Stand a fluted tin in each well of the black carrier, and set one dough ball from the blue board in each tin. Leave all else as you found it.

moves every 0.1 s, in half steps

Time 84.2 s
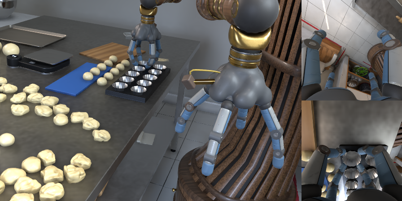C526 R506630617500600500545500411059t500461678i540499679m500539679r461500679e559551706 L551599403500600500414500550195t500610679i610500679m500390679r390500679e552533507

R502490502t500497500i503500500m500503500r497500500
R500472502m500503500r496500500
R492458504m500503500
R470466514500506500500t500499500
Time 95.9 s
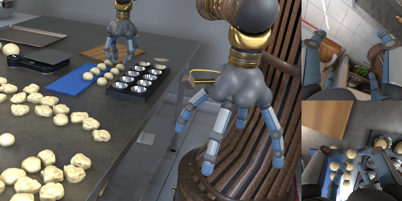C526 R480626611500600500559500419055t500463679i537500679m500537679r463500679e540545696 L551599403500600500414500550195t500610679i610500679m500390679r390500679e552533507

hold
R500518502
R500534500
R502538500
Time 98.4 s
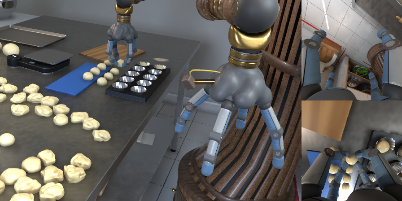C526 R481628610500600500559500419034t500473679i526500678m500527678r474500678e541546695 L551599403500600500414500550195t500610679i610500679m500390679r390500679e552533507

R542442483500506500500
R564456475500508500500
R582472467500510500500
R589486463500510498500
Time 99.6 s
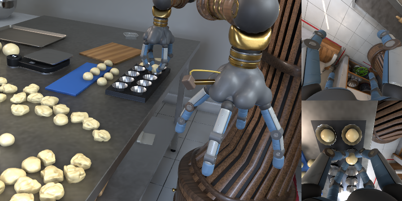C526 R519627594500600500546500411034t500473678i526500678m500526678r474500678e557557691 L551599403500600500414500550195t500610679i610500679m500390679r390500679e552533507

hold
hold
R502498502
Rm500499500
Rt500498500i502500500m500503500r497500500
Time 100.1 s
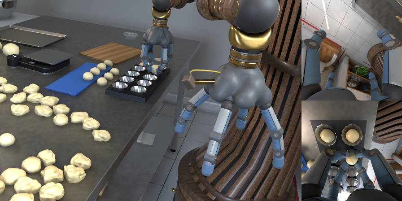C526 R518627594500600500546500411034t500473678i526500678m500526678r474500678e557557691 L551599403500600500414500550195t500610679i610500679m500390679r390500679e552533507

R502498502t500491501i509500501m500509501r490500501
R502494502t500487501i514500501m500513501r486500501
R500490502t500489500m500512500
R500476502m500507500r493500500
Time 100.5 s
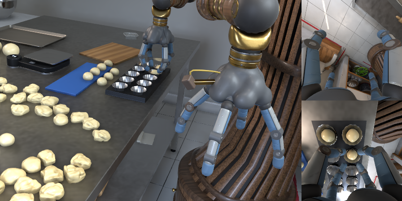C526 R518625594500600500546500411059t500461679i539500679m500539678r461500679e557557691 L551599403500600500414500550195t500610679i610500679m500390679r390500679e552533507

R494464504
R472468516
R448482527
R425494537
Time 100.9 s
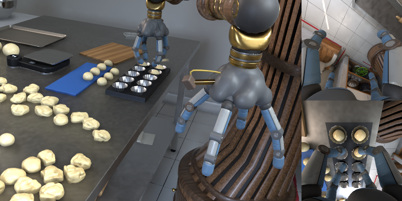C526 R510619598500600500546500411061t500460679i540500679m500540679r460500679e553555693 L551599403500600500414500550195t500610679i610500679m500390679r390500679e552533507

R413502543
R409506543
R409508545
R409508545
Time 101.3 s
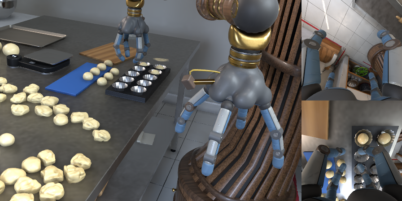C526 R489621607501600500546500411061t500460679i540500679m500540679r459500679e546550695 L551599403500600500414500550195t500610679i610500679m500390679r390500679e552533507

R409508543
R411508543
R417508541
R438506531
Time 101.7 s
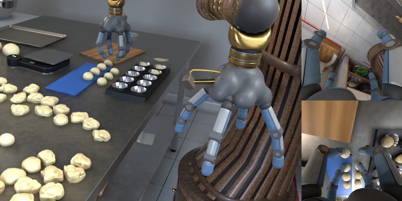C526 R470623616501600500546499411061t500460679i540500679m500540679r459500679e538544695 L551599403500600500414500550195t500610679i610500679m500390679r390500679e552533507

R458502521
R480500512
R496500504
hold
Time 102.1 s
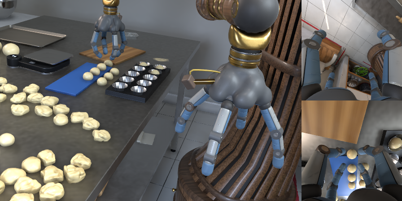C526 R465624618500600500546500411061t500460679i540500679m500540679r459500679e536543695 L551599403500600500414500550195t500610679i610500679m500390679r390500679e552533507

hold
R502516500
R502534500
R502538500
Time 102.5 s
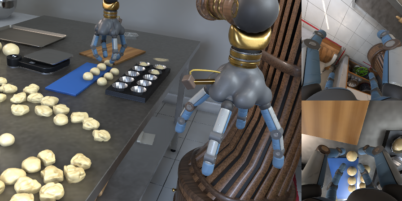C526 R465629618500600500546500411061t500460679i540500679m500540679r459500679e537544694 L551599403500600500414500550195t500610679i610500679m500390679r390500679e552533507

R502532500
R502518502
hold
hold
hold
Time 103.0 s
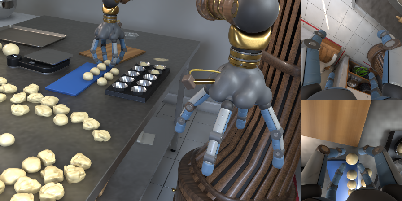C526 R465632618500600500546500411061t500460679i540500679m500540679r459500679e537545692 L551599403500600500414500550195t500610679i610500679m500390679r390500679e552533507

Rt500503500i496500500m500498500r503500500
Rt500508500i491500500m500492500r509500500
Rt500512500i487500500m500489500r512500500
Rt500510500i494500500m500489500r511500500
Rt500505500i494500499m500495500r506500499
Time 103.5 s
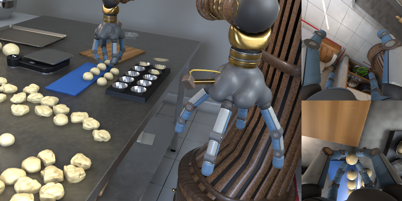C526 R465632618500600500546500411041t500471679i530500679m500531679r470500679e537545692 L551599403500600500414500550195t500610679i610500679m500390679r390500679e552533507

Rt500501500m500499500r502500499
Rt500502499i494500498m500498498r503500498
Rt500501500i498500500m500497500r501500500
Rt500502499i498500499m500497499r502500499
hold
R502494500m500498499r502500499
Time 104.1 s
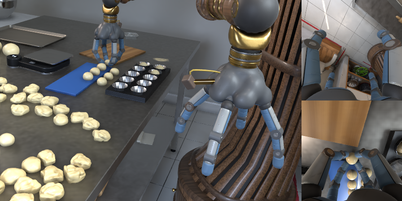C526 R465632618500600500546500411034t500474678i526500678m500527678r473500678e537545692 L551599403500600500414500550195t500610679i610500679m500390679r390500679e552533507

R504474500
R510452498
R532446486
R558450471
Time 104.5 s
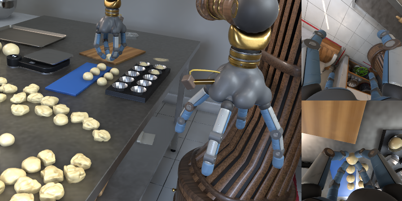C526 R468624616500600499546500411034t500474678i526500678m500527678r473500678e538544695 L551599403500600500414500550195t500610679i610500679m500390679r390500679e552533507

R581466459502500500500
R591484453
R597496451i499500500
R593502453
